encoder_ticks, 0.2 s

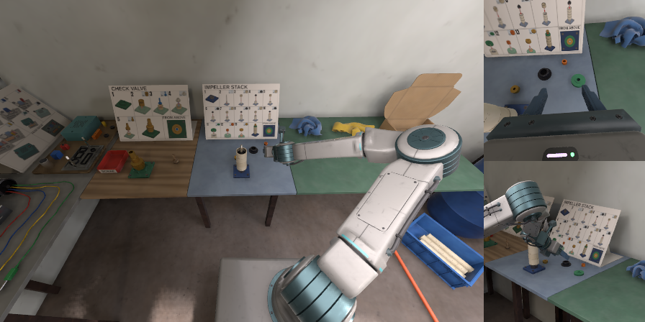R joints 53 61 68 124 45 -44 97, 637 10 907, 74 7 -67, 9 -100 0, 68. Torso joints 515. Camera 3 151 1525, 67 1 -74, 1 -100 0
2647,2738,2822,3455,2557,1546,3146,68,515

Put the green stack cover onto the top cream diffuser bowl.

2642,2778,2779,3382,2532,1604,3105,68,515
